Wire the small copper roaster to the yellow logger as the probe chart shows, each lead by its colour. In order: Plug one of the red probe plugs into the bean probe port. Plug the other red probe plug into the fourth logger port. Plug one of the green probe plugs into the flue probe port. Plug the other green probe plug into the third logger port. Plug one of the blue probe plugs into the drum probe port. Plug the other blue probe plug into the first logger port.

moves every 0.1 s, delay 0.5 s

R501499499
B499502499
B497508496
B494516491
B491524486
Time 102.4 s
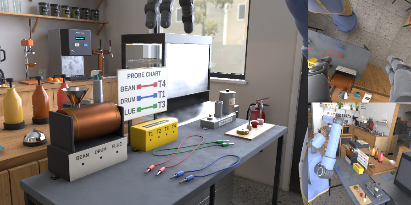C511 R509486409501600500457500410152t500408677i515590678m485590678e591405489

R501500496 B488532482
B485540478
B483547474
B481552471
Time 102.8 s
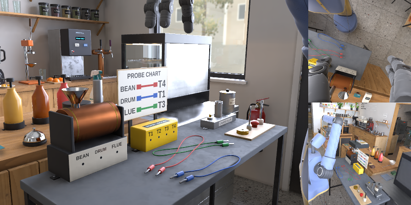C511 R508486408501600500455500411152t500408677i515590678m485590678e591405486

B480557469
B478562466
B477565464
B476567463
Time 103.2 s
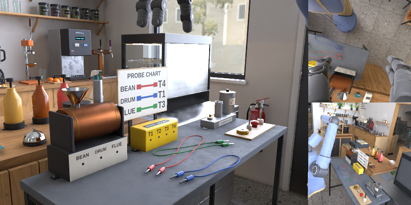C511 R505486401501600500451500413152t500408677i515590678m485590678e592405477

B476568463
B476568463
B476568463
B477566464
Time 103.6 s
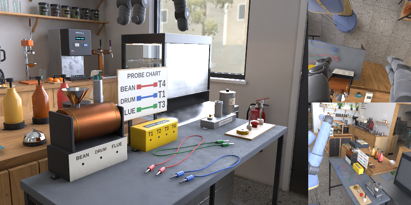C511 R498486387501600500442500419152t500408677i515590678m485590678e593405452

B478562466
B479557468
B481553471
B483548474
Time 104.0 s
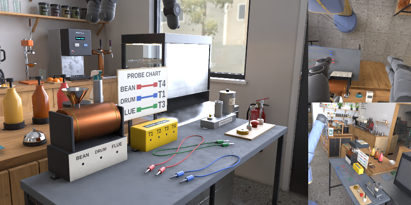C511 R490486374501600500433500426152t500408677i515590678m485590678e591405428

B485541478
B488533482
B491525486
B494517490
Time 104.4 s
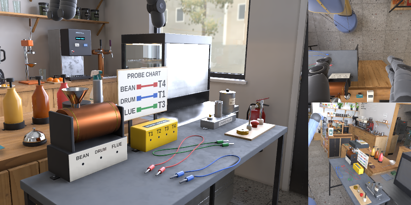C511 R481486364501600500426500432152t500408677i515590678m485590678e587405408

B496509495
hold
hold
hold
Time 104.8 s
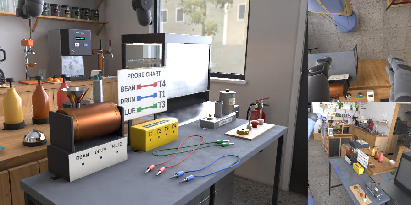C511 R475486358501600500423501437152t500408677i515590678m485590678e584405396

hold
hold
hold
hold
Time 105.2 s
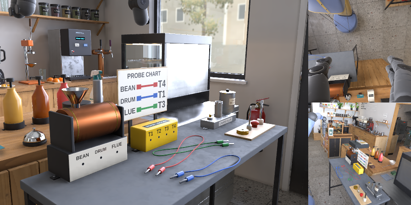C511 R474486357501600500422500437152t500408677i515590678m485590678e583405394

hold
hold
hold
hold
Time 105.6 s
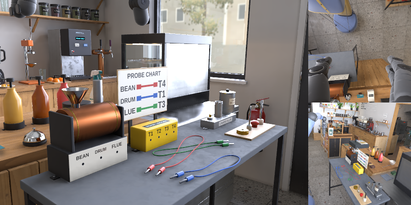C511 R475486357501600500422500437152t500408677i515590678m485590678e583405394

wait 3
R502505507t500505500i500495500m500495500e503500507
R504512515500499500500t500512500i500488500m500488500e504501518
R506520525500495500500t500511500i500489500m500489500e504504531
R507525533499491501500t500510499i500490499m500490499e505506540
R508530538499487501500t500507499i500490499m500490499
R509531540499484501500t500506500i500489500m500489500
R509532540499481502500t500506500i500488500m500488500
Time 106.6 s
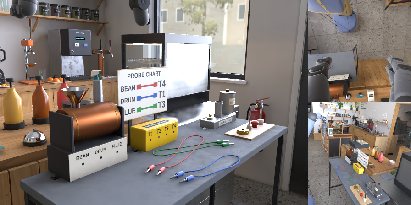C511 R475488359501600500422501437152t500412677i515587679m485587679e584405397

R508532541499480502500t500507500i500488500m500488500
R508533542499478501500t500508500i500488500m500488500
R508533542499477501500t500508500i500488500m500488500e511508530
R508533541498476501500t500508500i500488500m500488500e511508527
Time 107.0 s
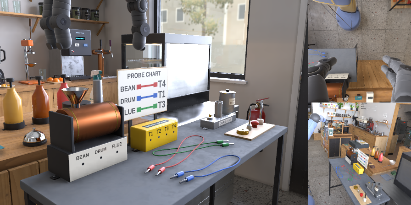C511 R478499374500600499432499426124t500425676i515572678m485572678e587408414

R508532542498475501500t500509500i500488495m500488495
R508531542498474501500t500509500i500488490m500488490
R508531542499473500500t500510500i500487483m500487483
R507532542499473500500t500509500i500489487m500489487
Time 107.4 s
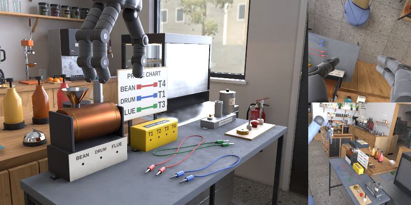C511 R482514392499600497458496409101t500433677i515557678m485557678e593412430

R507532541499473500500t500512493i500489493m500489493
R507532542498473500500t500512487i500490498m500490498e498507510
R508531542498473500500t500512484i500489499m500489499
R507531542499473500500t500511488i500494499m500494499
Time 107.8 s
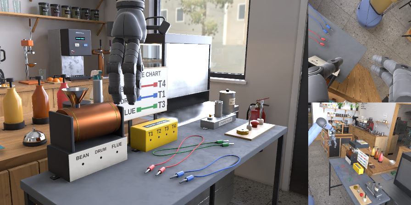C511 R486528410500600492495492400074t500444677i515541671m485541671e597415440

R507531542499474499500t500509494i500495500m500495500e489513510
R507532542499475499500t500507498i500498500m500498500e488523522
R507532542500476499500t500506500e489530532
R508532542500477499500t500505500e489535535
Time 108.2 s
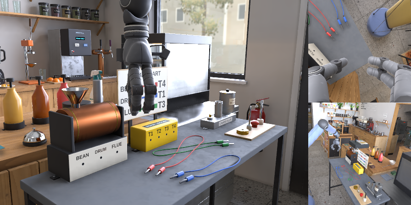C511 R489542428504599490534489407045t500460667i515527660m485527660e596418444

R507532541500478499500t500503500i500499500m500499500e489537534
R507533539500480499500t500505498i500496498m500496498e489540534
R507534537501483499500t500501500i500499500m500499500e490541532
R506533531501486499500t500504499i500497499m500497499e490537526
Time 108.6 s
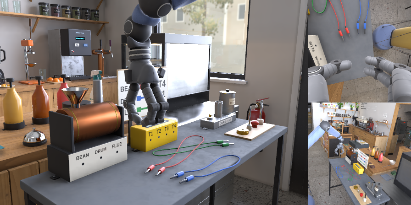C511 R493554444508599489563486423029t500470658i515521660m485521660e594423449

R504530524501489499500t500502501i500502501m500502501e491534522
R502526514501493499500e491527516
R501521506501496500500
R500512501
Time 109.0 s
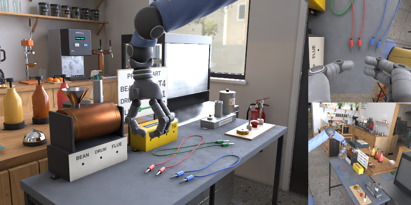C511 R496568463513599490584484447022t500475658i515520660m485520660e591438464

R500505499
hold
hold
hold
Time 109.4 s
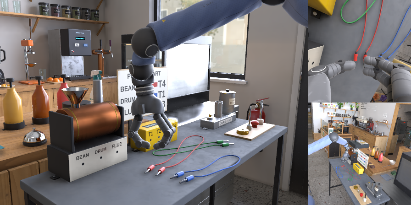C511 R499582474516598492591482462019t500478658i515520660m485520660e589452474

hold
hold
hold
hold
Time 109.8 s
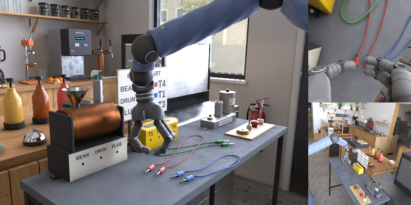C511 R499586474516599493591483463020t500478658i515520660m485520660e588454475

R500497497
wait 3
R500510498
R500520498
R500525498
R500522498
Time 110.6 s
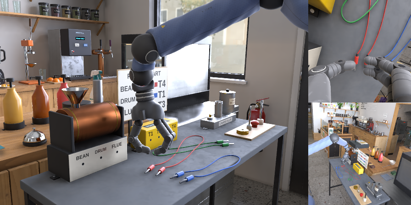C511 R499585474516599493591483463020t500478658i515520660m485520660e588454475

R500513498
hold
hold
hold
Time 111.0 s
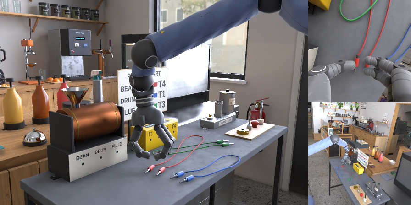C511 R499592474516599493591483463020t500478658i515520660m485520660e586458477

R500499499
R500502499
R500504499501500499500
R500504499e496510503
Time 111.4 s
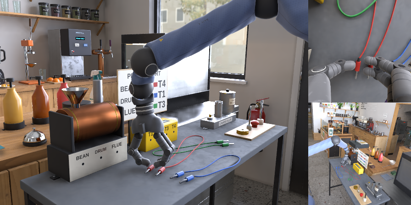C511 R499596474516599493591483463020t500478658i515520660m485520660e586460478

R500504499e498512506
R501505499e499512506
R500498499e498502500
hold
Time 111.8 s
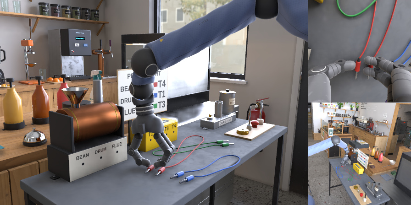C511 R499597474516598494591483463020t500478658i515520660m485520660e585461478

R500499498
hold
hold
hold
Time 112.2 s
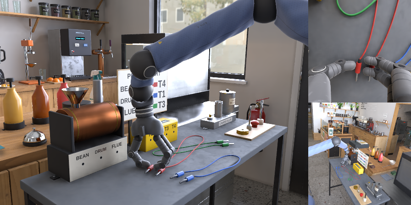C511 R499598474516598494591482463019t500479658i515520660m485520659e585463480

R500500499t500502500i500498500m500498500
R500502499t500505500i500495500m500495500
hold
Rt500504500i500495500m500496500
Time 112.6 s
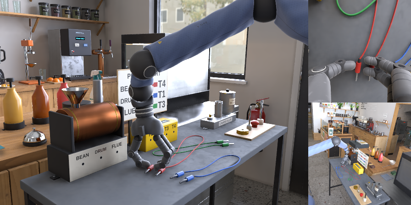C511 R499598474517598494591482463020t500478658i515520660m485520660e585463479

Rt500503501i500495500m500496501
hold
Rt500501499i500497499m500498500
Rt500502498i500497498m500498499
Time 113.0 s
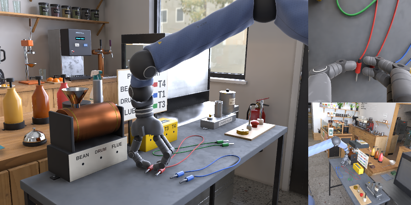C511 R499598474517598494591482463012t500482658i515517660m485516659e585463479

hold
Ri500497499
hold
R500499498
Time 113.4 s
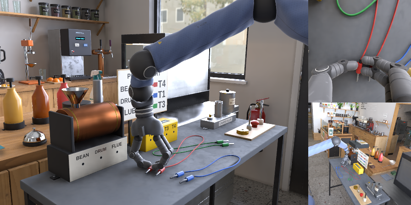C511 R499598474516598494591482463007t500484659i515514661m485514660e585463479

R500493498
R499485497500501501500
R496476493500507501500m500498499
R492472488500515501500
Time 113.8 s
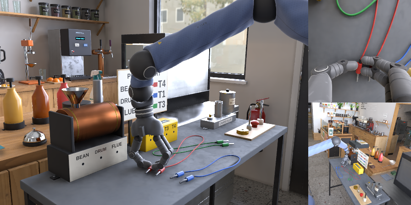C511 R499598474517598494591482463007t500484658i515513660m485513659e585463479

R488473483501522502500
R486477481501526502500
R486481480501528502500e504506506
R485485480501529503500e503507506
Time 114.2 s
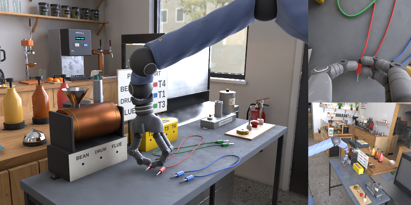C511 R498595473516599493591483462007t500484658i515513660m485514660e586462479

R486488481501529503500
R486491481501529502500
R486494480502529502500
R485497479502529501500
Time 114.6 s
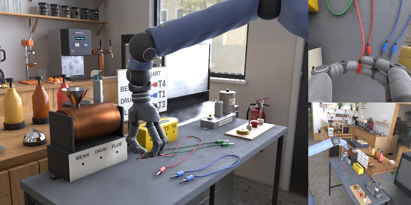C511 R493584467510599491574486434006t500484658i515513660m485514660e589461480

R485498479502529501500e490510499
R485499479502529501500
R485500479503529501500
R485502479503528501500t500503499
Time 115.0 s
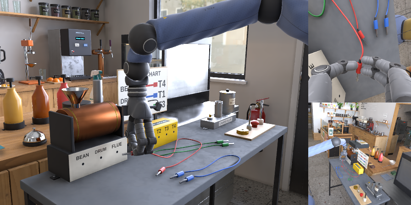C511 R487580459503599490540490409006t500484658i515513660m485514660e590463482

R483505477503528501500e479502487
R483508476502528500500e476495480
R482509476502526500500m500497499e474500481
R483511479502522500500
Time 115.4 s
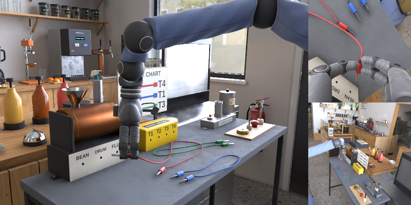C511 R479580450498600495493495400006t500484658i515513660m485514660e584468482

R486513487501515500500
R489515493501509500500
R493510497i500497499
R497504497500501500500
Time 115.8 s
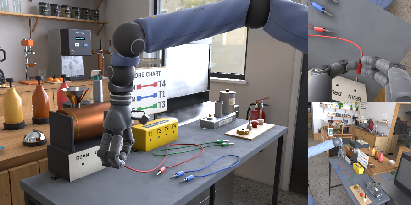C511 R473583442497600500459498409006t500485658i515513660m485514660e577468477

hold
R500499499
hold
hold
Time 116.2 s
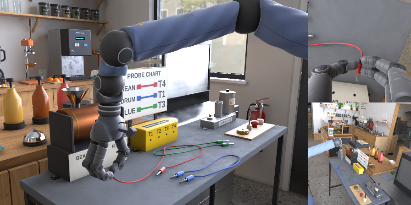C511 R467589438497600502441500419006t500485658i515513660m485513660e568472472

hold
hold
hold
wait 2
R500499499
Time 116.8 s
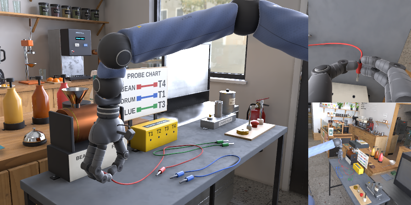C511 R466590438497600502441500419006t500485658i515512660m485513660e567473472

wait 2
R493499505501501500500
R486499511501502500500
R481499514
R481499515500501500500
R483499514500501500500
R487499511e491503493
R492499505
R497498500
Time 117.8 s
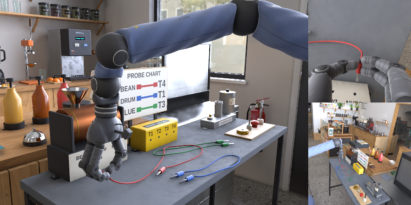C511 R463590441497600503440500420006t500485658i515512660m485513660e565474471

hold
hold
R500499499
R499499500
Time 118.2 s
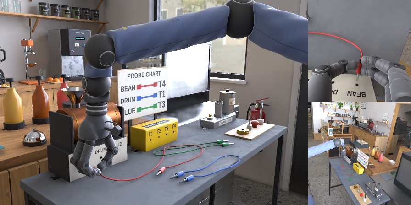C511 R456590447498600502439500421006t500485658i515512660m485513660e562475468

R497499501
R496499501
R496499502
R496499502
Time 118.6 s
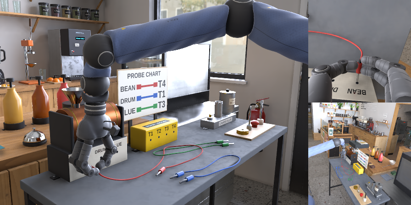C511 R456590447497600502439500421006t500485658i515512660m485513660e562475468

R496499503
R497499501
hold
R500499499
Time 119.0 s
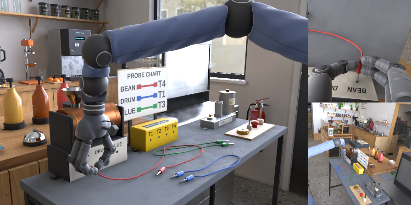C511 R454590449497600502439500421006t500485658i515512660m485513660e561475468

hold
R500498499
R498497500501501501500
R497495501
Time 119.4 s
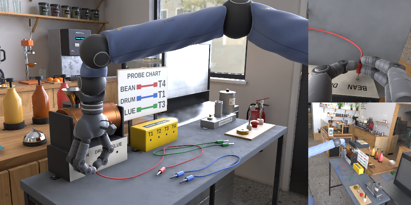C511 R453590450497600502439500421006t500485658i515512660m485513660e560476467

R498496501501500501500
Rt500503499
Rt500504498i500497498m500496498
Rt500505498
